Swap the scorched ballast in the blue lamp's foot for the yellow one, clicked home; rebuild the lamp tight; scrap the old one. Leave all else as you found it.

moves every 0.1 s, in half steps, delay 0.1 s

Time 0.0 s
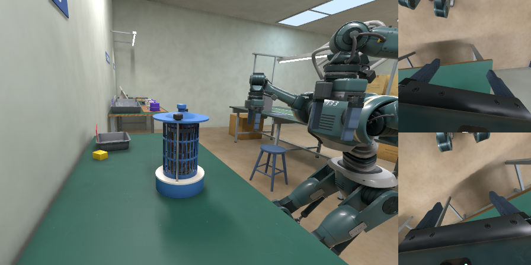C514 R568543478500600500501500400110e591493549 L583525366500600499502499400110e653484343

hold
R500496500 L500496500
R500486500e500486500 L500486500e500486500
R500474500e500472500 L500474500e500472500
R500462500e500462500 L500462500e500462500
R500454500e500458500 L500454500e500458503
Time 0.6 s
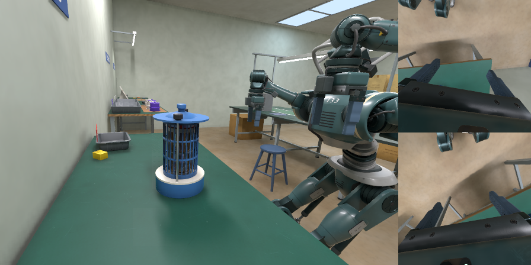C514 R568538478500600500501500400110e591487549 L583520366500600499502499400110e653479343

R500450500e502456499 L500450500e500456503
R500454500e500458500 L500456500e500458500
R500456500e500458500 L500458500e500458500
R500462500e500460500 L500460500e500460500
R500462500e500460500 L500460500e500460500
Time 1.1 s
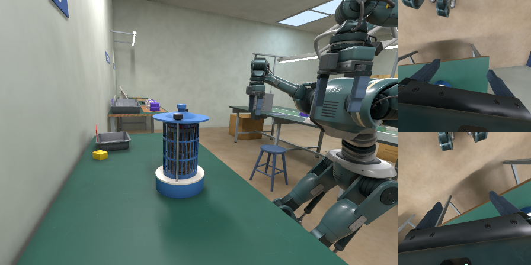C514 R568525478500600500501500400110e591476549 L583507366500600499502499400110e653467343

R500462500e500460500 L500460500e500460500
R500460500e500460500 L500460500e500460500
R500460500e500462500 L500462500e500460500
R500462500e500462500 L500462500e500460500
R500462500e500460500 L500462500e500462500
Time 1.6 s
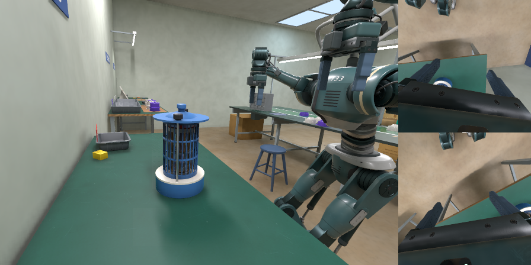C514 R568515478500600500501500400110e591465549 L583496366500600499502499400110e653456343

R500464500e500462500 L500464500e499462498
R500462500e500462500 L500462500e499462498
R500466500e498462501 L500466500e500462497
R500474500e498466501 L500474500e500468497
R500488500
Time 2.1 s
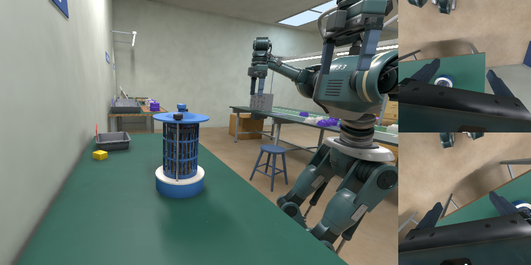C514 R568505478500600500501500400110e591455549 L583487366500600499501499400110e653446343

R500498500
hold
hold
hold
L500498500
B504499502
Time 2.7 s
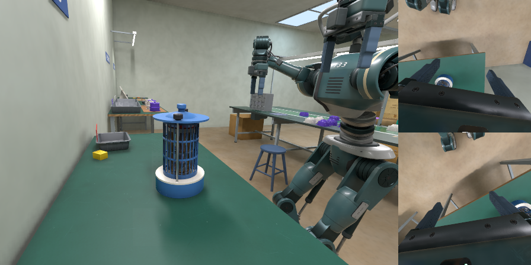C514 R568505478500600500501500400110e591454549 L583487366500600499502499400110e653446343

B511498506
B521497510
B531497515
B540496520
B547494524
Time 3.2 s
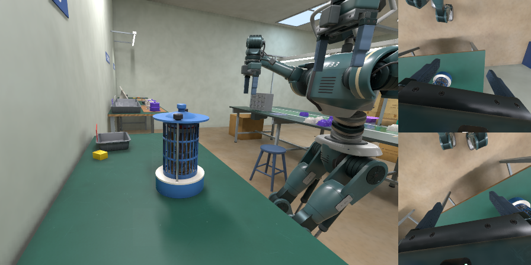C514 R555505474500600500506500400110e574454546 L575487364500600499506499400110e646446344

B554493527
B560493529
B564493531
B566493533
B567493534
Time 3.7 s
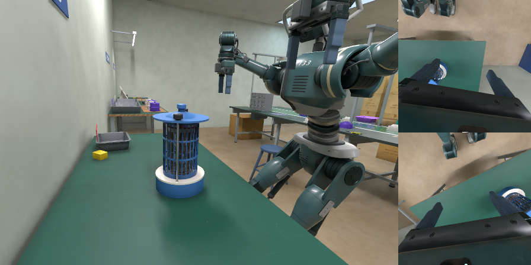C514 R521505464500600500517500401110e533454538 L554487356500600499517499402110e627446344

B567493534
B566493533
B563493531
B560493529
B553494527
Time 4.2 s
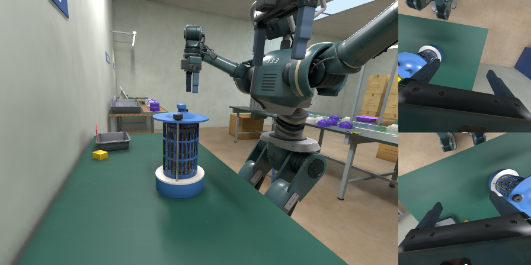C514 R487505448500600500529500404110e490454522 L533487345500600499529499404110e607446342

B546495524
B539495520
B531496515
B523497511
B513498506
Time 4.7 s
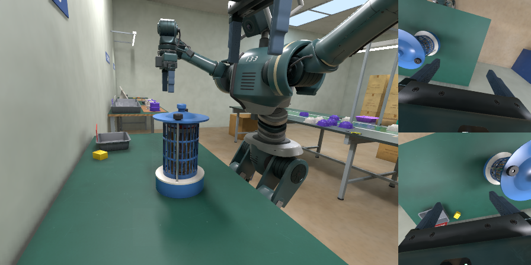C514 R469505437500600500535500406110e466454512 L521487338500600499536499407110e596446340

hold
hold
hold
hold
hold
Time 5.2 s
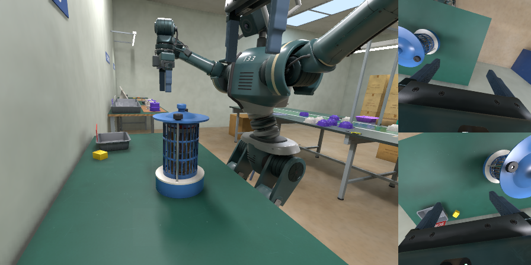C514 R469505436500600500536500407110e465454511 L521487337500600499536499407110e595446340

hold
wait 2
L502500499
L503500497500502500500
L505500496501504502500
L508500494501504502500e511502501
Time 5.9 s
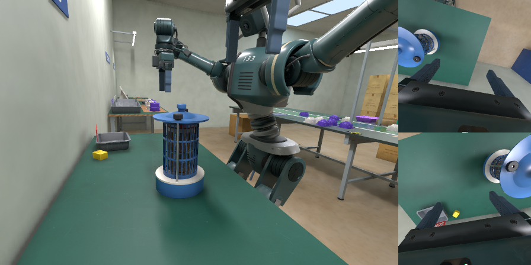C514 R468505436500600500536500407110e465454511 L522487337500600500535500406110e596447339

L511500491501506502500e515502503
L512500490503508503500e517506502
L514502489503510503500e518510501
L517502489502510506500e521512501
L517502489502512506500e524514501
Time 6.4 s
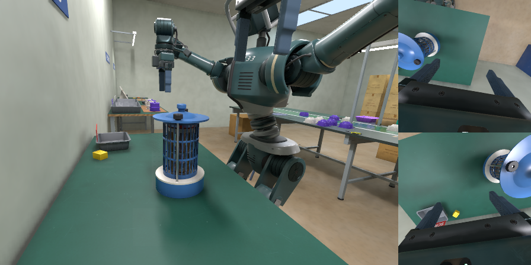C514 R468505436500600500536500407110e465454511 L525487334497600502528503404110e601449340

L518504488502516506500e524516501
L518508488505518506500e526518500
L520508489505518506500e524522498
L520510489503520507500e524526498
L517512492505524509500e524528498
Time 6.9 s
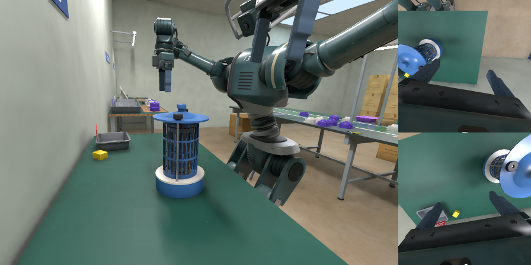C514 R468505436500600500536500407110e465454511 L531489331491599506511508401110e608455340

L515514493506526511500e523528500
L513516494506528511500e522532498
L510516497504530512500e517536496
L506518501503532513500e513536494
L503520503503536513500e511536494
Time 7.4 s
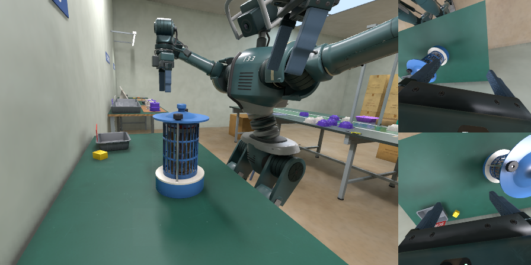C514 R468505436500600500536500407110e465454511 L534493330483597515483512402110e613464339

L498520504504538515500e507540492
L493520508503540516500e501540492
L489518512501542517500e498538491
L487516516499544518500e491538489
L483516517498548517500e488534489
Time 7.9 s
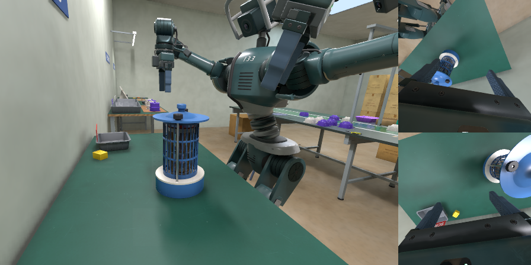C514 R468505436500600500536500407110e465454511 L532499332475594525445508417110e613475337

L481518518495552517500e484532487
L479518519494554518500e479528486
L478516520493556516500e479522486
L479518522490558516500e476516486
L479514522488560517500e474512487
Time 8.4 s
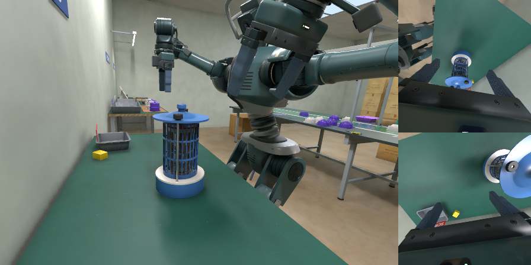C514 R468505436500600500536500407110e465454511 L526504338477592532411493456110e608481333

L478510520487560516500e472508487
L479508519486560514500e470504488
L481508521486560514500
L482504519486558514500
L484502515484558513500e470498491
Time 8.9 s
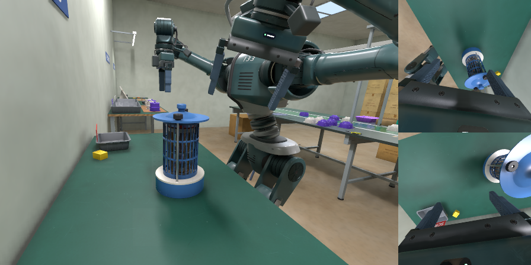C514 R468505436500600500536500407110e465454511 L521506343483593532403478512110e600483330

L486500511483556511500e468496492
Re502498499 L488498510483554508500e479474496
L491496508483552508500e484470500
L492490506481560508500e484462500
L495488504478566508500e486454501
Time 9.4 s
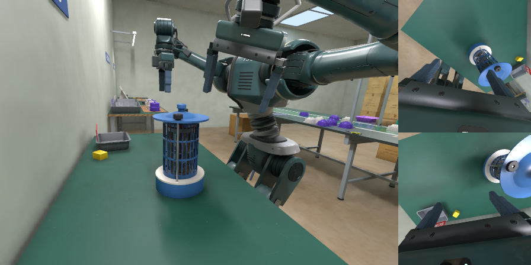C514 R468505436500600500536500407110e465454511 L518506346488596527419475553110e594480329

L497488500477566506500e486456501
L501488494478558505500e490460503
L502490493484542503500e495470504
L503492495486534501500e497480503
L505492493487532500500e500482503
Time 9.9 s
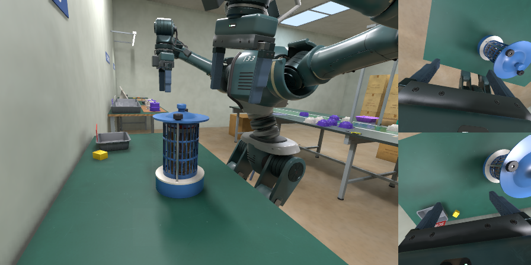C514 R468505436500600500536500407110e465454511 L518503345495599514454485588110e592471330

L505492491489530499500e501478504
L505492491489526499500e501480504
L505492491489522499500e501482504
L507492492492520499500e504484505
L507492492493518498500e504484505
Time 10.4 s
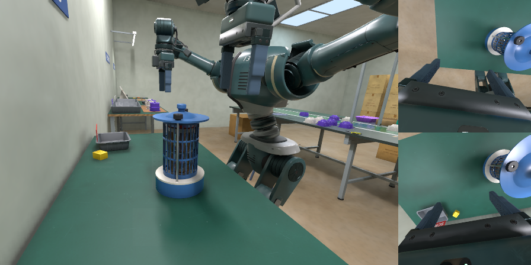C514 R468505436500600500536500407110e465454511 L519501343498600505477495597110e592466331

L507494492493516498500e504486505
L505496493494512499500e504488505
L503496495497510500500e503492503
L503498497497506500500
L502498499499504498500
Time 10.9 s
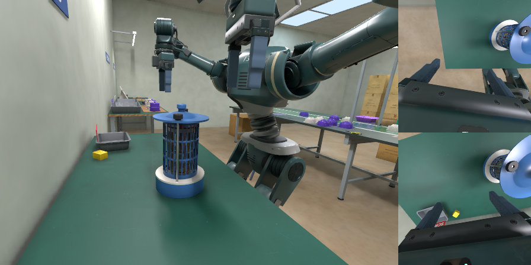C514 R468505436500600500536500407110e465454511 L520500341500600500487500599110e593463332

L502500499
hold
hold
R502500499500502500460 L500500500500500500460
R510502487500514500460 L500500500500500500460
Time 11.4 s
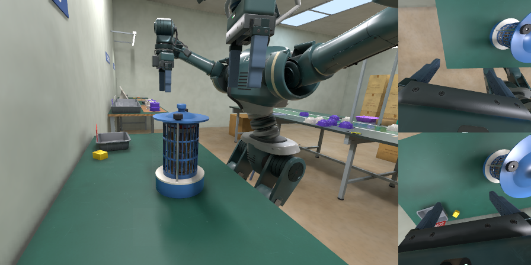C514 R468505436500600500535500406109e465454511 L521500341500600500489500599109e593463332

R518504475500526500460 L500500500500500500460
R524504466500532500460 L500500500500500500460
R524504466500534500460 L500500500500500500460
R522504467500536500460 L500500500500500500460
R524504466500536500467 L500500500500500500468
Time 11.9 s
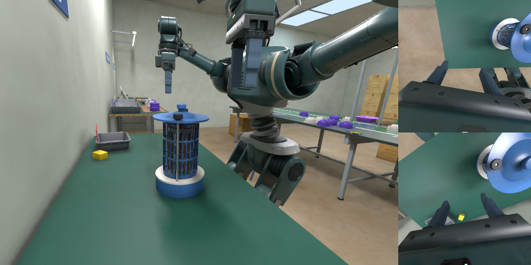C514 R474506428500600500507500400064e467452503 L521500341500600500489500599063e593463332

R526504466500534500500
R525504467498534501500
R522504467498534501500
R522502467500534500500
R524504466500534500500
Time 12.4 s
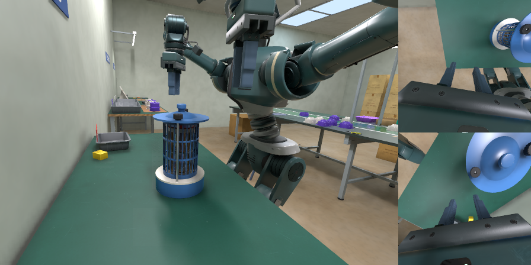C514 R481507419500600500474500403040e470450493 L521500341500600500489500599040e593463332

R525504467500534500500e518488468
R525504467500534500500e519486467
R522502467498534501500
R520504468498532501500
R519504472499534498500
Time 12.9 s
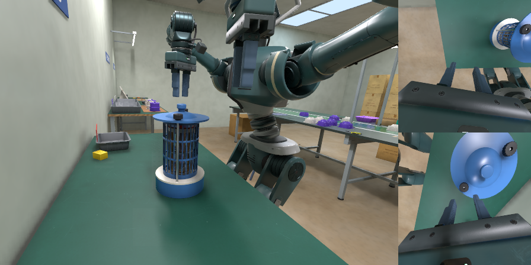C514 R487508410499600500445500417040e475447483 L521500341500600500489500599040e593463332

R510502484499556498500
R503500495500582500500
R500498500498594501500e518472501
R500500500498596501500
R501500502500596500500
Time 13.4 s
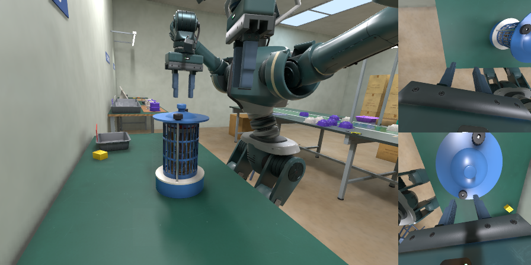C514 R489508408500600500403500474040e479442481 L521500341500600500489500599040e593463332

R498500501499598498500
R497498500499598498500e524472498
R500500500500596500500
R500500500500596500500
R500500500500596500500
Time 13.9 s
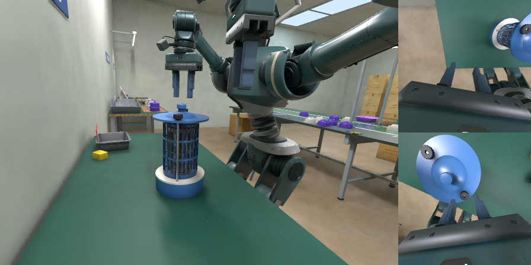C514 R489509408500600500420500561040e485435481 L521500341500600500489500599040e593463332

R500498500500596500500
R500498500498590501500
R500500500498556501500
R500500500500520500500
R500500500
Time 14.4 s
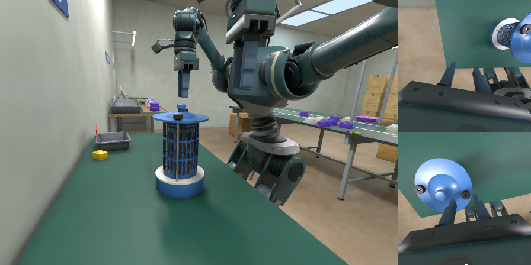C514 R489508408500600500470500595040e491431480 L521500341500600500489500599040e593463332

hold
hold
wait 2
R503524503e502502496
R507548505e500506490
R507552505
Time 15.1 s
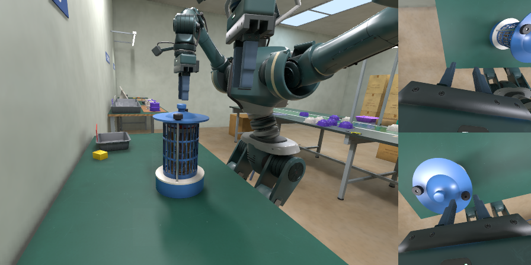C514 R490513408500600500470500595040e491432479 L521500341500600500489500599040e593463332

R503540503
R500524503
R500506500
hold
R500500500500500500460
R500500500
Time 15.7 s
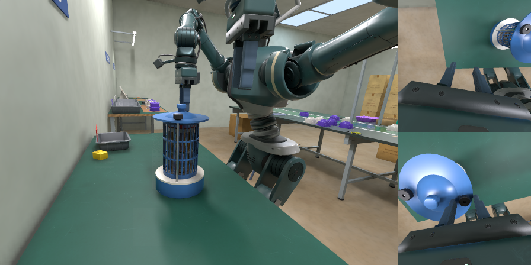C514 R490519409500600500470500595040e490433477 L521500341500600500489500599040e593463332

hold
hold
hold
hold
R500498500500492500500
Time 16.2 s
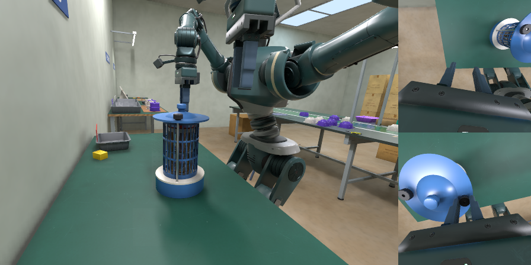C514 R490519409500600500470500595023e490433477 L521500341500600500489500599040e593463332

R500500500500456500500
R500500500500422500500
R500500500500440500500
R500500500500478500500
hold
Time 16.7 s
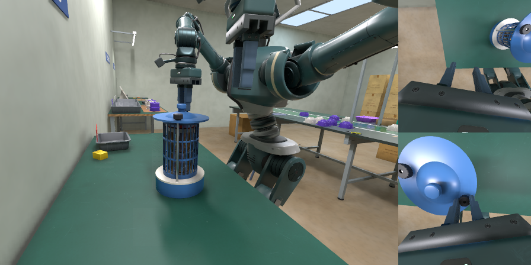C514 R490519409500600500435500576023e486436479 L521500341500600500489500599040e593463332

hold
R500500500502458499500
R500500500502414499500
R501500502500398500500e475526504
R503500500500396500500
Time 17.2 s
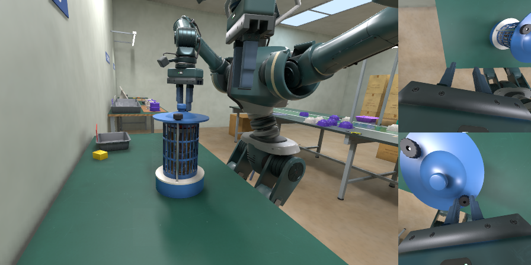C514 R490519409500600500406500534023e481440480 L520500341500600500489500599040e593463332

R503500500501396502500
R503500500501394502500
R503500500502396499500
R503500500502396499500e483526501
R503500500500394500500
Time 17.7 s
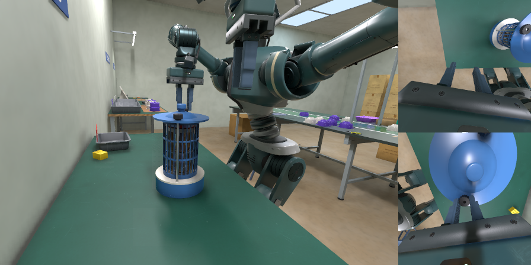C514 R490519409500600500419500442023e476448481 L520500341500600500489500599040e593463332

R503500500500396500500
R502500499502396499500
R502500499502396499500e492520499
R503500500500394500500
R503500500500396500500
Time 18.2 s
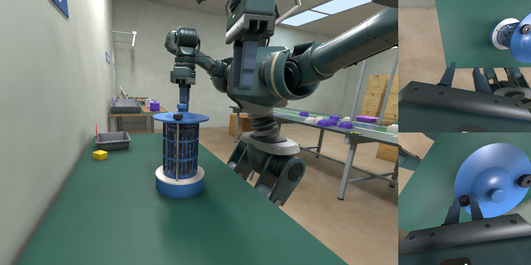C514 R490519409500600500504500400023e472455481 L521500341500600500489500599040e593463332

R502500499502396499500
R502500499502396499500
R502502499500396500500e493518498
R502502499500396500500
R503500497501396502500
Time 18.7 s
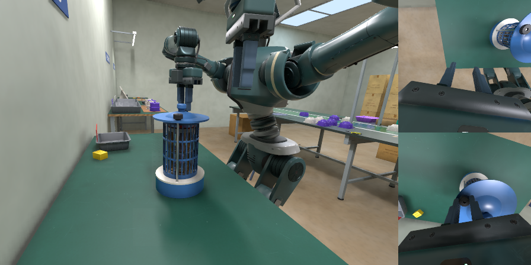C514 R490519409500600500584500446023e470461481 L521499341500600500489500599040e593463332

R503502497501402502500
R502502499500440500500
R502502499500478500510
R503502497500496500508
hold
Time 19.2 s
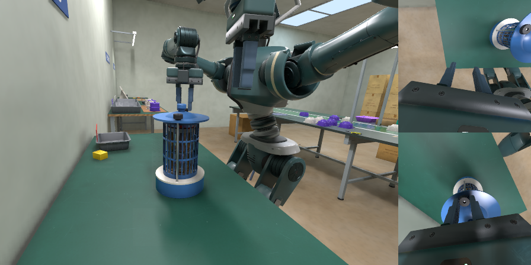C514 R490519409500600500600500491031e469463481 L521500341500600500489500599040e593463332

hold
R498500501500508500500
R498500501500544500500
R500500500500584500500e507478499
R500500500500602500500
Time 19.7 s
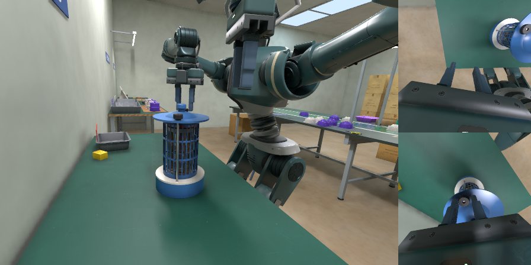C514 R490519409500600500592500460031e469461481 L521500341500600500489500599040e593463332

R500498500500606500500
R500500500500604500500
R500500500500604500500
R500500500500604500500e510476502
R500498500500604500500
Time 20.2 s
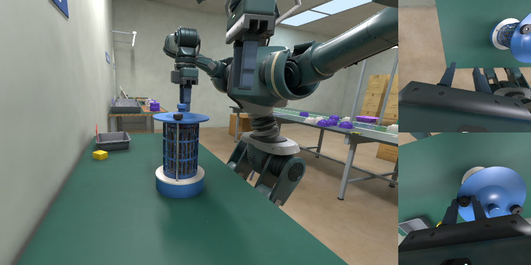C514 R490519409500600500517500402031e472456481 L521500341500600500489500599040e593463332

R500500500500604500500
R500500500498604501500
R498500501498606501500e514472502
R498500501499606498500
R500500500499604498500
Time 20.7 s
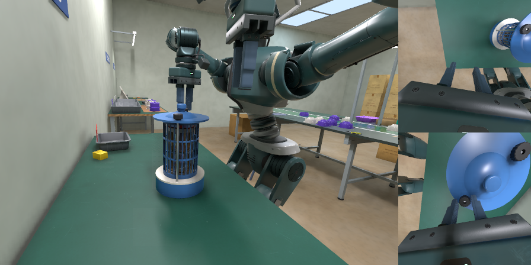C514 R490519409500600500428500431031e475449481 L521500341500600500489500599040e593463332

R500500500500604500500e520470496
R500498500500604500500
R500498500498606501500
R500500500498606501500
R498500501500604500500
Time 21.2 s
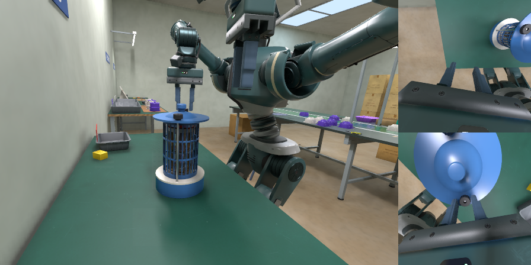C514 R490519409500600500402500522031e480442480 L521500341500600500489500599040e593463332

R500500500500602500500e528470490
R499500498500606500500
R500498500500604500500
R500498500500604500500
R500500500498604501500
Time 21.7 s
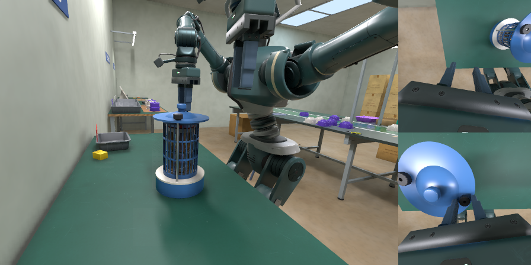C514 R490519409500600500464500593031e488434478 L521500341500600500489500599040e593463332

R500500500498604501500
R498500501499604498500e523484494
R498500501499604498500e507496499
R500500500500602500500e496504501
R500500500500596500500
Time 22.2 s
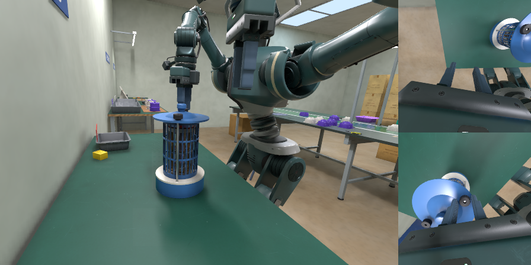C514 R490519409500600500557500582031e493431476 L521500341500600500489500599040e593463332

R500500500500562500500
R500500500500524500500
hold
R499500498500498500469
hold
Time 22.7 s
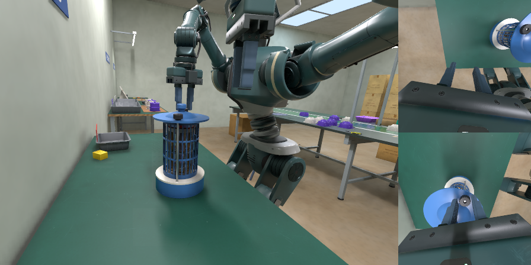C514 R490519409500600500577500563027e495430476 L521500341500600500489500599040e593463332

hold
hold
hold
hold
R500500500500454500500
R500500500500408500500
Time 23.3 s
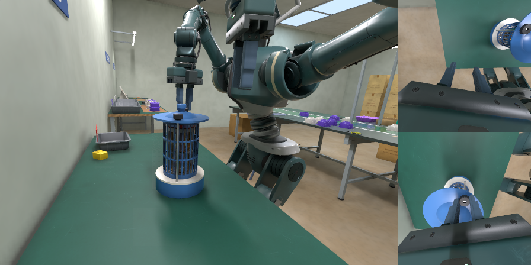C514 R490519409500600500568500574023e493431476 L521500341500600500489500599040e593463332

R500500500500394500500
R500500500500392500500
R502500499500390500500
R502500499500390500500
R502500499502390499500
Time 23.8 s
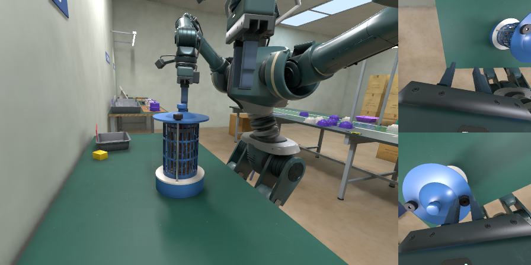C514 R490519409500600500473500596023e483439479 L520500341500600500489500599040e593463332

R502500499502392499500
R502500499500392500500
R503502500500390500500
R503502500501390502500
R503502500503390500500e484526500
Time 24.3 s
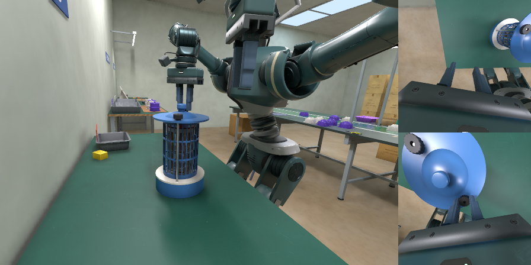C514 R490519409500600499404500527023e476448481 L520500341500600500489500599040e593463332

R503502500503388500500
R503502500500390500500
R503502500500390500500
R503502500500390500500e490522498
R502502499502390499500
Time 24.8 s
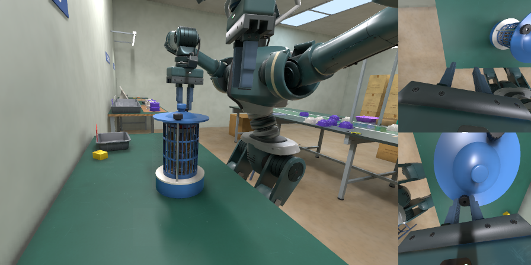C514 R490518409500600500427500431023e472454481 L520500341500600500489500599040e593463332

R502502499503390500500
R502502499500390500500
R502502499500390500500
R502502499502390499500
R502502499502390499500e496514498
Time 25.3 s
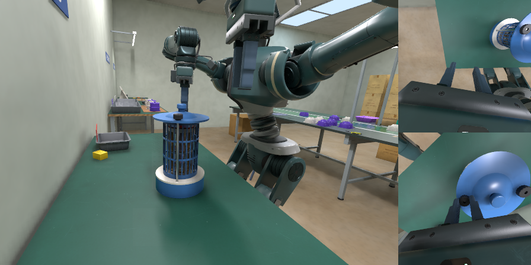C514 R490518409500600500522500403023e469461481 L521500341500600500489500599040e593463332

R502502499500392500500
R503502497500390500500
R503502497500390500500
R503502497500396500500
R503502497501434502500
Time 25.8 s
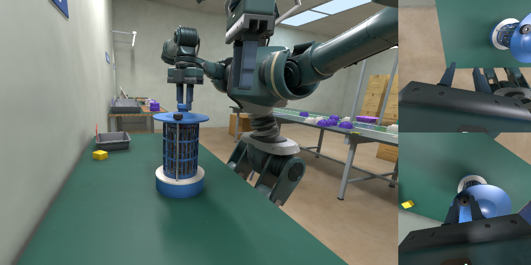C514 R490518409500600500594500466023e468466481 L520500341500600500489500599040e593463332

R503502497500476500510
R503502497500496500508
hold
hold
R498500501500508500500
